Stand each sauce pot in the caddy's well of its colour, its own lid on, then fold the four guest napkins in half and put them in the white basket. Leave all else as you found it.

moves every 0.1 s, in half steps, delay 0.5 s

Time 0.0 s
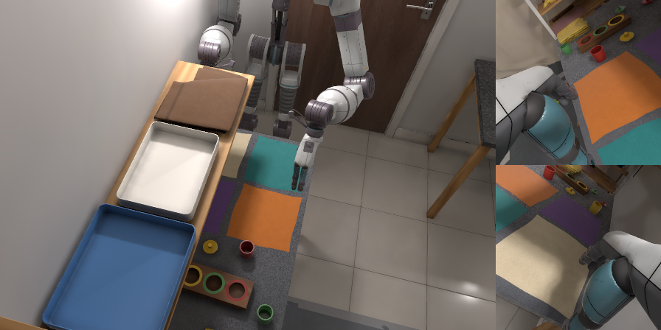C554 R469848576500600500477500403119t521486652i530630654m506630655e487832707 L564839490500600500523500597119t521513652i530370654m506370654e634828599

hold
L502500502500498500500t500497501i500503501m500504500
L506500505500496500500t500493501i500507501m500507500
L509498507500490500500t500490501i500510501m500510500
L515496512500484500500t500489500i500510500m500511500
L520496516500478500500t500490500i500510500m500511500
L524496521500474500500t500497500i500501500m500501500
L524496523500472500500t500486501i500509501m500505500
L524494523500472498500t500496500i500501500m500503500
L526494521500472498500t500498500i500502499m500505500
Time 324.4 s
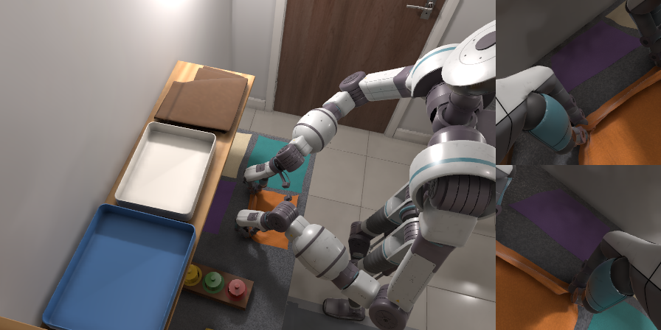C554 R521871488498600500401498514000t520550653i530560654m506559654e624808573 L516871440498600500596502472000t521457653i530439654m506443652e627834358

R498506502t505525489i498484493m501495497 L496502500t503475491i499516493m500502498
R496506504500502498500t503506497i499501499m500509500 L494504501t501495498i500496500m499486502
Rt501485500i499522502m500526503 L492504501t500518501i501473502m499468503
R494504501500500498500t501477501i499528502m500528501 L490502501t501526501i501468501m500466502
R492502501t503474501i498523500m500521500 L490502503t501528501i500469500m501476500
R492502501t501487500i498522498m500511499 L492504503t500521499i500474497m501487499
R494502501t500496500i498517498m500503500 L494504503t500514499i500485497m500495500
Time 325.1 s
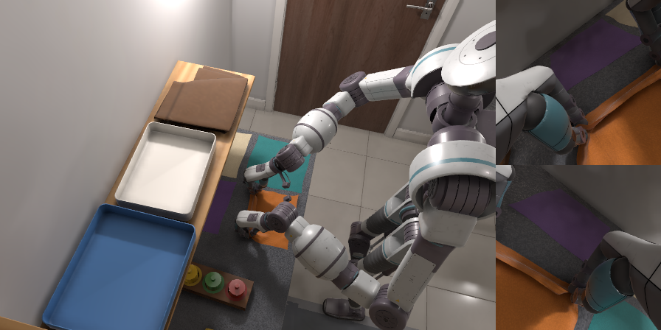C554 R521871488498600500401498514000t520550653i531560654m506559654e624808573 L516871440499600501596501473000t521457653i529439654m506443652e627834359

R494502501 L494502501t500510499i500497500
R494502499i501498501m500499500 L494502501500500500500i500505501
R494502499t499501500i501493502 L492502501t501502500
R494502501t499502500i501493501 L492500503t500499500
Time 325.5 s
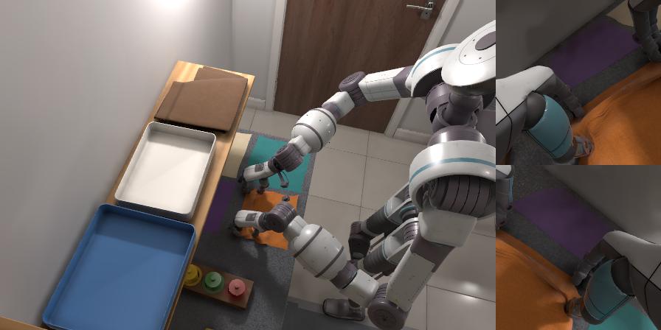C554 R521871488499600500401499514034t522530653i530581655m506587655e623808572 L514871440499600501596501472048t521477653i530410655m506408655e626834359

R492502501 L492500503t500497501
R492502501t500504500 L494502503t500495501
R494502501t500504499 L494502501t500494501
R494502501t500504499e496494502 L492502501t500493501
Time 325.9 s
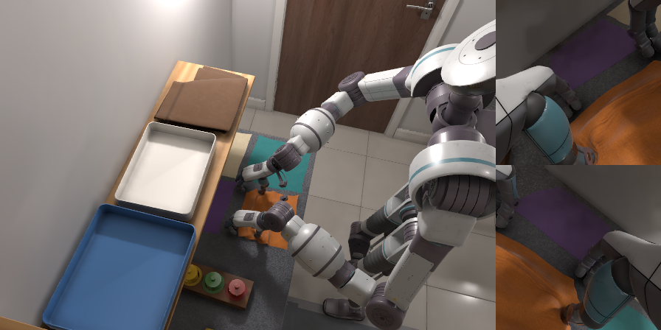C554 R519871489500600500401500514049t522524653i529597653m506590655e622808572 L513872440499600500596501472068t521489652i530399654m506403655e625834360

R494502501t500504499e496494502 L492502501t500493500
R492502501e496498500 L492502501500500500500t500493500
Rt500499500 L494504501
R496502500 L494502501t500495500
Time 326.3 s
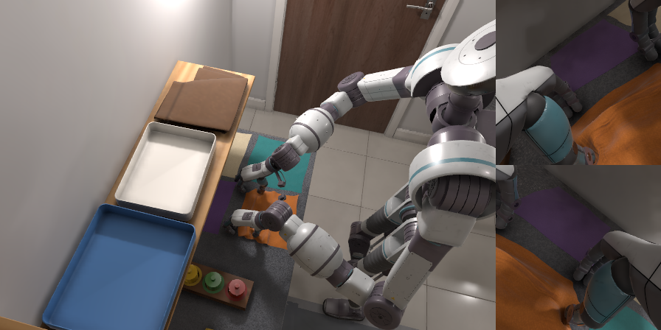C554 R518871489500600500401500514045t521524654i530590654m506590654e622807572 L511872441499600500596501472066t521489653i530402654m506403655e623834361

R494502499 L492502501
Rt501499501
hold
hold
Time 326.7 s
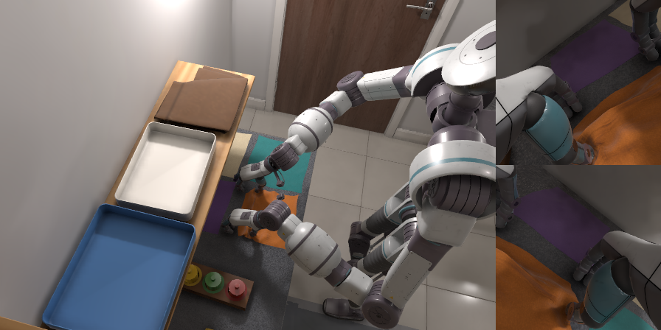C554 R517871489499600500401499514041t521528653i530590654m506590654e621807572 L510871441499600500596501472060t521483653i530402654m506403655e622834361

R500502500
hold
Lt500498499
hold
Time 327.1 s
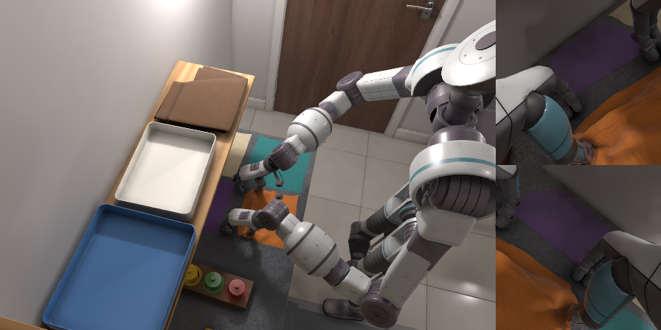C554 R516871489499600500401499514043t521526653i530590654m506590654e620807572 L509871441500600500596500472058t521481653i530402654m506403655e621834362

R500498500t502501500 L500498500
R500492500 L500490500
R500480500 L500478500t500501501
R502470500500500502500t499500500 L502466500t500502501
R506462499 L506460499
R514460498500502500500 L512458497t500501500
R523460492e501492510 L519462494500498500500
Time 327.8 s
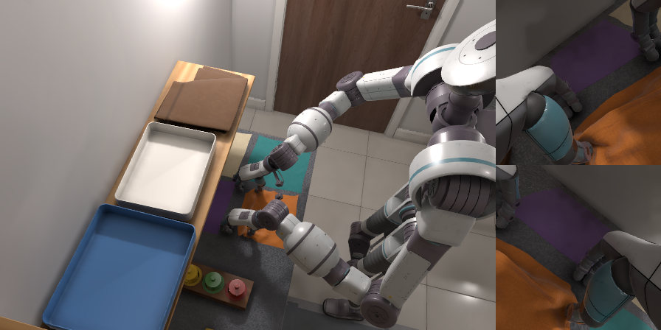C554 R516871489500600500401500514043t522527654i530590654m506590654e620807572 L509871441500600500596500472056t521479653i530402654m506403655e621834362

R533468492500504500500e505494509 L527468491
R539474490502506500500 L531474489500498500500
R541480490500506500500 L533478490500496500500
R543486489500504498500 L535484490500496500500
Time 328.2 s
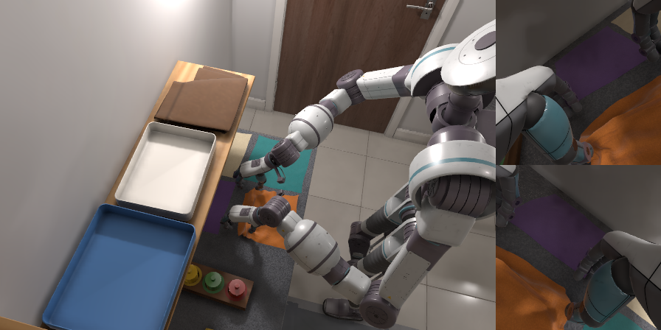C554 R517864489498600500401498514043t522527654i530590654m506590654e620805573 L509864441499600500596501472058t521481653i530402654m506403655e620834361

R545488489500506498500 L535488490500496500500
R541490488 L533492490
R535494490500504500500e510504501 L529496489
R525498493 L521496492498498500500
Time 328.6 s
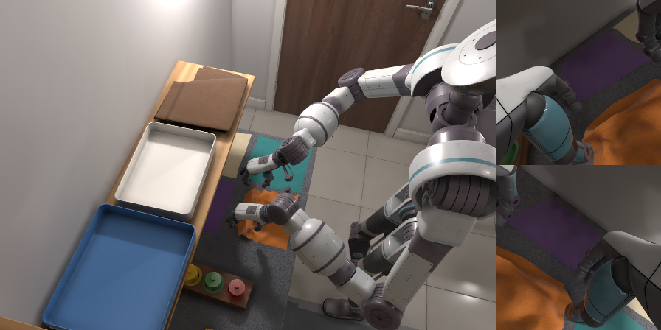C554 R524857487498600500402498518043t521527654i530590654m506590654e622805575 L515857439498600501597502474058t521481653i530402654m506403655e623833359

R514498498500502500500 L513500495
R506500499500502498500
hold
hold
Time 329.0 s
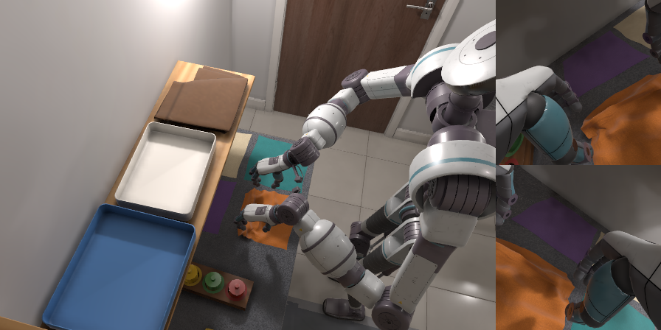C554 R533854485498600500402498521043t521527654i530590654m506590654e626807575 L522854437498600501597502476058t521481653i530402654m506403655e629833357

L500500500
Rt500498500i500501500m500501500 Lt500501500m500499500
R498504502t500495500i500505500m500505500 L500502502
R494506501t500491500i500508500m500508500 L498506502
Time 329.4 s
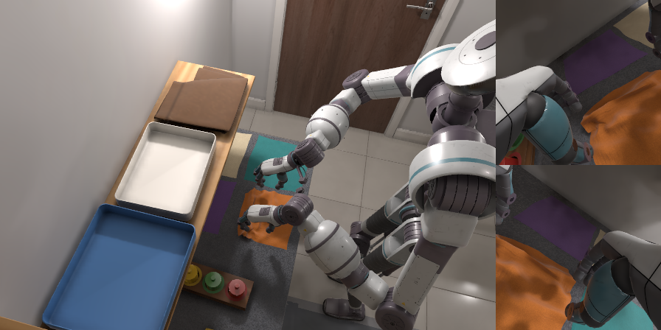C554 R536854484498600500403498523043t521527654i530590654m506590654e627807575 L525854436498600500597502477058t521481653i530402654m506403655e632833356

R490510501500498500500t500489500i500510500m500510500 L494512501
R488516501500496500500t500489500i500511500m500511500 L492516501500502498500
R486522500500496500500t500489500i500511500m500511500 L492520503
R486524500500496500500 L492524503
R488526501 L494528503
